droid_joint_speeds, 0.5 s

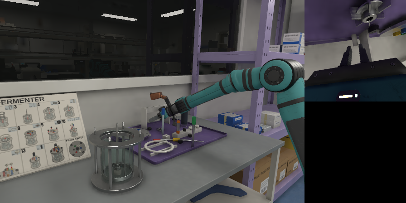R joints 3 22 95 75 30 -92, 1002 57 856, 74 44 -50, -51 86 0, 22. Base. Camera 18 842 1212, 77 -61 -19, -62 -78 2

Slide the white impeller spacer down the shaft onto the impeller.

[-0.03, 0.07, -0.06, 0.02, -0.03, -0.01, 0.80, 0.000, 0.000, 0.000]
